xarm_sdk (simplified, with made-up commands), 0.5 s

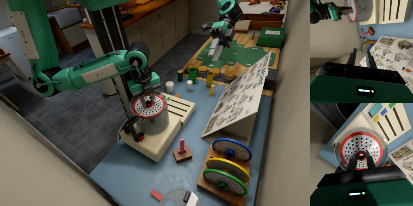R 381 -94 216, 0 0 -100, 17 98 0, 28. L 439 210 322, 31 -79 -52, 14 58 -80, 30. Base. Camera 778 -278 628, -64 34 -69, 58 81 -13
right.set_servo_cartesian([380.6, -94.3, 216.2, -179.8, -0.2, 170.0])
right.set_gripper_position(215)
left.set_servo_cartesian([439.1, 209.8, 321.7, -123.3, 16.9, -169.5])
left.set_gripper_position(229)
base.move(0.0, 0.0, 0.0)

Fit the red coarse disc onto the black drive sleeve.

right.set_servo_cartesian([380.7, -94.4, 197.9, -179.9, -0.1, 170.0])
right.set_gripper_position(1)
left.set_servo_cartesian([439.3, 209.9, 321.6, -123.3, 16.9, -169.5])
